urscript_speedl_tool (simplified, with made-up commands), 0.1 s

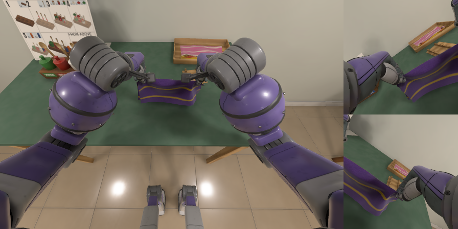R 99 300 322, 1 97 24, 2 -24 97, 0, tips 14 37 125, 19 50 125, 5 51 127, -12 47 122. L -107 300 326, 0 97 24, -3 24 -97, 0, tips 16 -40 125, 19 -53 126, 5 -49 126, -13 -47 122. Base. Head 0 60. Camera 451, 0 87 50, 100 0 0

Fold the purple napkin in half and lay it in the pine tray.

right: speedl(in_tool([0.007, 0.032, -0.049, -0.19, 0.01, 0.00]), a=5)
right: rq_move(255)
right: set_thumb([0.000, 0.000, 0.000])
right: set_index([0.000, 0.000, 0.000])
right: set_middle([0.000, 0.000, 0.000])
right: set_ring([0.000, 0.000, 0.000])
left: speedl(in_tool([-0.001, -0.028, -0.047, 0.14, 0.00, 0.00]), a=5)
left: rq_move(254)
left: set_thumb([0.000, 0.000, 0.000])
left: set_index([0.000, 0.000, 0.000])
left: set_middle([0.000, 0.000, 0.000])
left: set_ring([0.000, 0.000, 0.000])
set_base([0.000, 0.000, 0.00])
set_head([0.00, 0.00])
